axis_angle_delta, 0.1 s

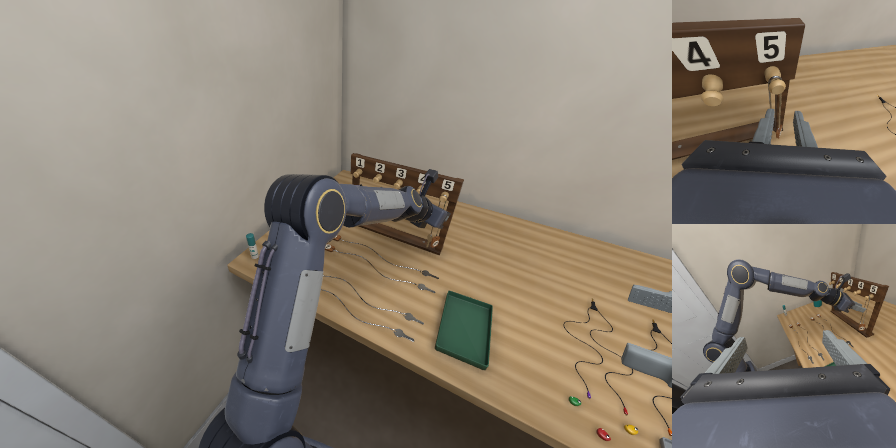R 363 -113 1203, 13 96 -26, 97 -17 -15, 110. L 746 190 982, 82 -22 -53, -26 -97 0, 27. Camera 43 50 1467, 64 46 -62, 58 -81 0

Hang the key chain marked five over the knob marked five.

right position: 0.0 0.0 0.0; rotation: -0.37 -0.80 -0.48 0.1
left position: -4.0 1.1 2.6; rotation: -0.07 0.37 -0.93 0.5; gripper: 4.6
